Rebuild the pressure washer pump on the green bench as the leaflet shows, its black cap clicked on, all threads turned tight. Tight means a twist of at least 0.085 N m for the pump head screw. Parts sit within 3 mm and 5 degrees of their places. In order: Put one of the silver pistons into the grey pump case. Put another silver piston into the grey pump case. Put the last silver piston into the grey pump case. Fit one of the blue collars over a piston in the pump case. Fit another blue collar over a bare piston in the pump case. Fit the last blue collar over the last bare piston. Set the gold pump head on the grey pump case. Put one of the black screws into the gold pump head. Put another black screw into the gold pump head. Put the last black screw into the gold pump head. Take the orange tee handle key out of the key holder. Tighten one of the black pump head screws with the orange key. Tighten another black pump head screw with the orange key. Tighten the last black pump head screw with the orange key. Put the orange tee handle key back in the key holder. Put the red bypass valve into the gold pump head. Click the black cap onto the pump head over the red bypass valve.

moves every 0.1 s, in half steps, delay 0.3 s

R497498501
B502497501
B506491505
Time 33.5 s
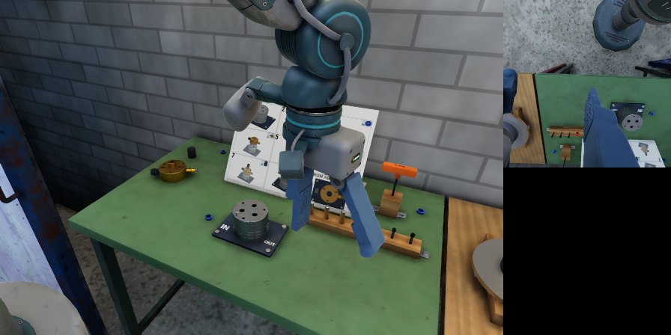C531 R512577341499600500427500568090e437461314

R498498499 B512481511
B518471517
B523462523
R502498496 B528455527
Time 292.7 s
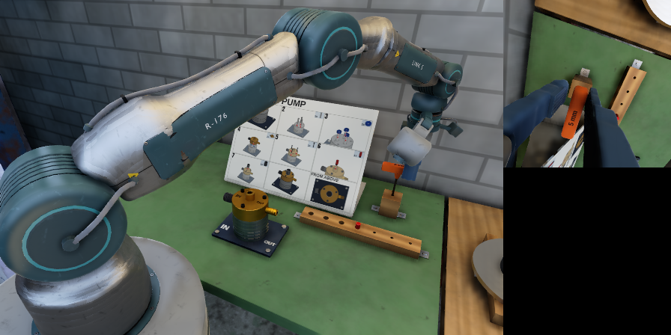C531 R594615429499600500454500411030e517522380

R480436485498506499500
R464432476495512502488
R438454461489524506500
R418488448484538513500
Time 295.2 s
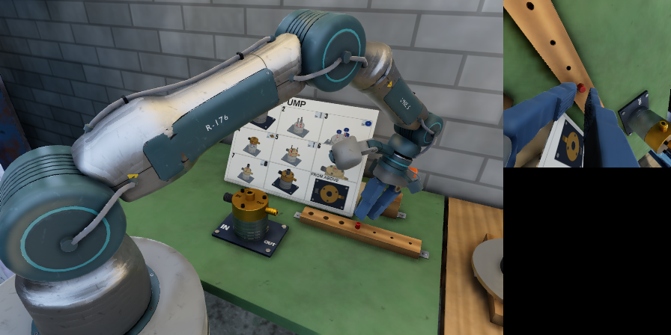C531 R561633413460591487413458473018e518522378

R490514498
R484530498
R482536497
R486530496
R489518495
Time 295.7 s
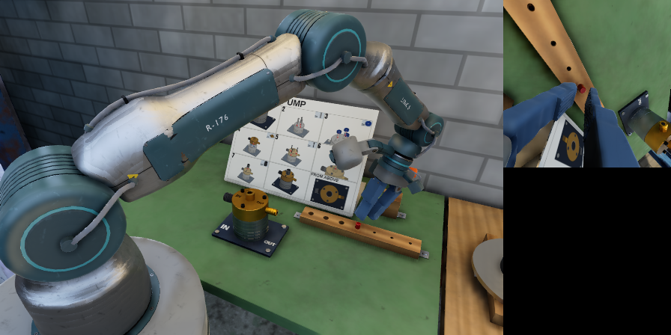C531 R561634412460591488413458473018e519522378

R494508498
R496500498502500501491
hold
hold
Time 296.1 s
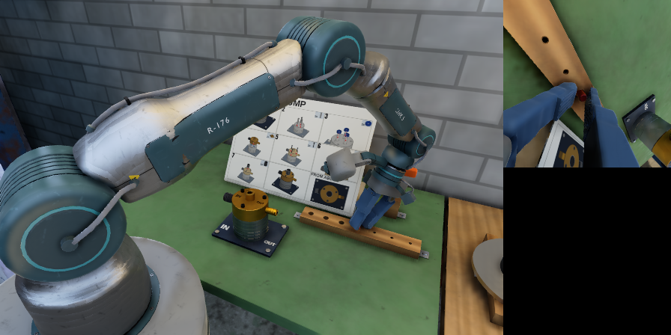C531 R559640412460591487413458473017e519524379

hold
R498498499500500500497
hold
R498496499
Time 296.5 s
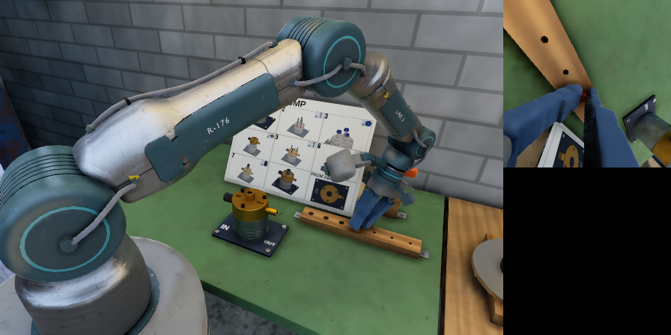C531 R558641412460591488413458473010e519524379

R498480499
R496458500
R485430500
R474420500500500500504
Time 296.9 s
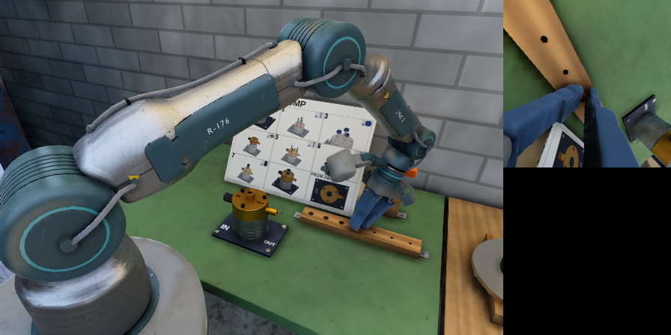C531 R558641412460591488413458473009e519525379

R478442500
hold
R496498498
hold
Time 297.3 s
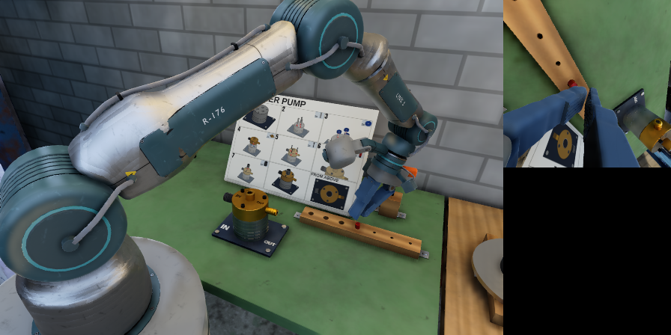C531 R556630412460591488413458473003e516515378

hold
R513508501
R529520503501500498513
R532530502
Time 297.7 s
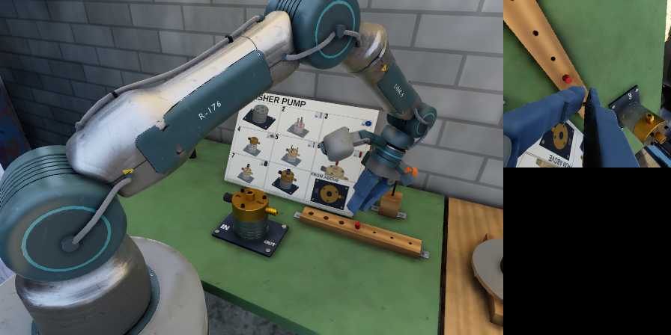C531 R555627412460591488413458473005e515514377

R519528501
R505518498
R501508498
hold
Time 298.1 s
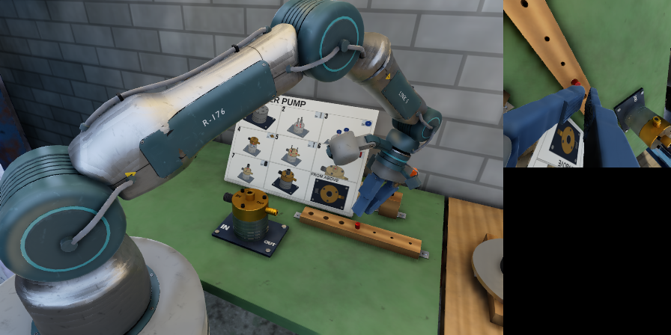C531 R560631413460591488413458473013e517519378

hold
R498496499498502499500
hold
hold
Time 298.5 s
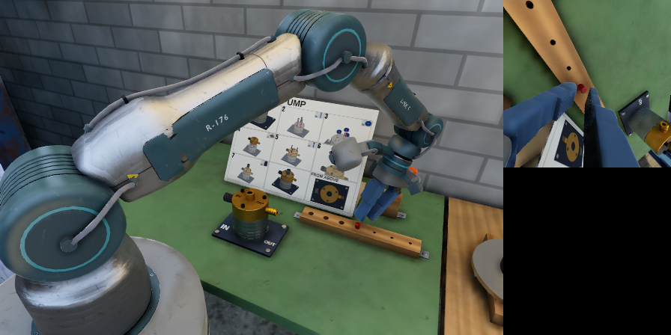C531 R561634413460591488413458473018e519522378

R496498498
hold
R494500498500498500496
R488512497
R481528494
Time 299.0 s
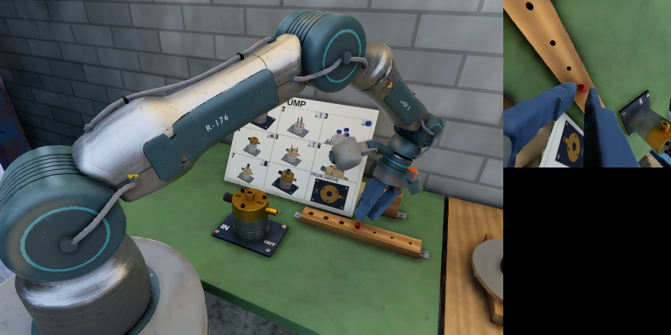C531 R561634413460591488413458474018e519522378

R481534494
R487530495
R494516498
R496506498
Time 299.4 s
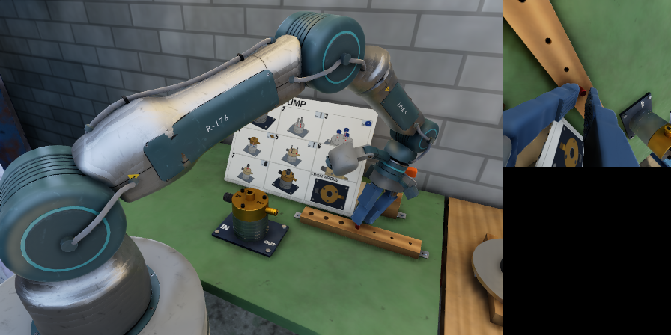C531 R559638412460591487413458473014e518523379

hold
R496500498501500498494
hold
hold
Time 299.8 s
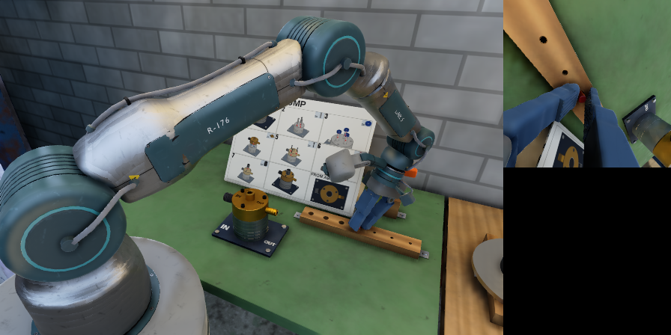C531 R558641412460591487413458473014e519524379

hold
hold
R496498498500500500496
R496498498500500500504
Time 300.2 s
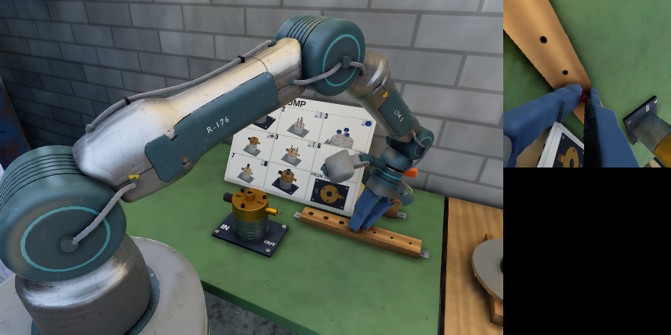C531 R558641412461591488413459473010e519524379

hold
hold
hold
hold
